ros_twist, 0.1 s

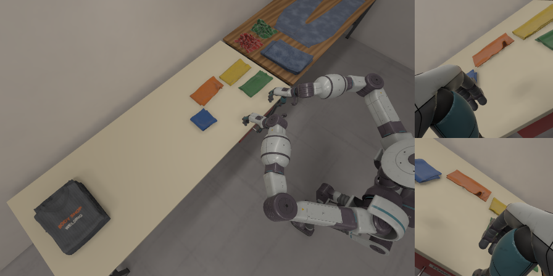R 851 -144 973, 3 1 -100, 100 0 3, 38, tips 21 29 153, 30 87 155, 6 87 155. L 849 112 969, 3 1 -100, -100 0 -3, 67, tips 21 -15 153, 30 -102 155, 6 -101 155. Base. Camera 645 815 2178, 27 -33 -90, -74 -67 2

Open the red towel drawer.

right_twist: {linear: {x: -0.056, y: 0.004, z: -0.079}, angular: {x: 0.00, y: -0.28, z: 0.00}}
right_gripper: {position: 0.038}
right_thumb: {thumb_x: 0.000, thumb_y: 0.000, thumb_z: 0.000}
right_index: {index_x: 0.000, index_y: 0.000, index_z: 0.000}
right_middle: {middle_x: 0.000, middle_y: 0.000, middle_z: 0.000}
left_twist: {linear: {x: 0.000, y: 0.000, z: 0.000}, angular: {x: 0.00, y: 0.00, z: 0.00}}
left_gripper: {position: 0.066}
left_thumb: {thumb_x: 0.000, thumb_y: 0.000, thumb_z: 0.000}
left_index: {index_x: 0.000, index_y: 0.000, index_z: 0.000}
left_middle: {middle_x: 0.000, middle_y: 0.000, middle_z: 0.000}
cmd_vel: {linear: {x: 0.000, y: 0.000}, angular: {z: 0.00}}
